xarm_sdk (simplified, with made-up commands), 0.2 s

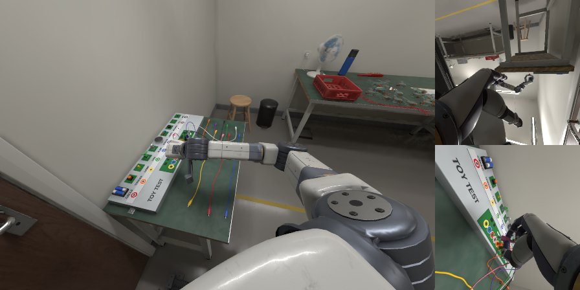R 595 -109 873, 53 -28 -80, 56 83 9, 1, tips 18 35 106, 19 56 108, 6 45 63, -10 43 56, -22 42 51. L 92 277 676, 68 -20 70, -24 85 47, 96, tips 15 12 123, 21 -106 124, 4 -106 125, -13 -107 122, -28 -104 102. Base. Head -30 44. Camera 121 -40 1376, 62 -35 -70, -50 -87 0
right.set_servo_cartesian([594.8, -108.6, 873.4, 173.8, 36.3, 142.3])
right.set_gripper_position(5)
right.move_thumb(17.8, 34.6, 105.8)
right.move_index(19.2, 55.7, 107.8)
right.move_middle(6.5, 44.6, 63.0)
right.move_ring(-10.0, 42.8, 56.1)
right.move_little(-21.8, 42.0, 50.9)
left.set_servo_cartesian([92.3, 277.5, 675.6, 33.9, 32.3, 35.4])
left.set_gripper_position(850)
left.move_thumb(15.0, 12.0, 123.1)
left.move_index(21.1, -105.7, 124.2)
left.move_middle(4.0, -106.2, 125.3)
left.move_ring(-12.5, -106.9, 121.5)
left.move_little(-28.2, -104.4, 102.2)
base.move(0.0, 0.0, 0.0)
head.move(-29.7, 44.5)

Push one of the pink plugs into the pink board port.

right.set_servo_cartesian([664.6, -116.8, 862.3, 172.9, 55.4, 145.1])
right.set_gripper_position(0)
right.move_thumb(18.8, 42.6, 101.8)
right.move_index(20.2, 47.7, 102.8)
right.move_middle(6.5, 44.3, 63.1)
right.move_ring(-10.6, 42.3, 56.5)
right.move_little(-21.5, 42.0, 50.8)
left.set_servo_cartesian([92.5, 277.5, 675.5, 33.9, 32.3, 35.4])
head.move(-29.6, 44.5)
